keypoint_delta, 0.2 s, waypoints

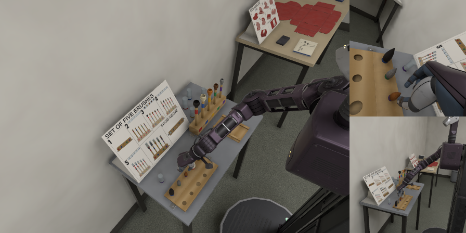R -16 989 492, 0 100 0, -99 0 -12, 12, tips 13 22 104, 13 57 105, 5 37 63, -8 33 56, -17 33 50. Base. Camera 1058, -5 77 63, 100 7 0

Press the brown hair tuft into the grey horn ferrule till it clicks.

R500521500495501499504501500t500500500i500501500m500500500r500500500l500500500 B500500500
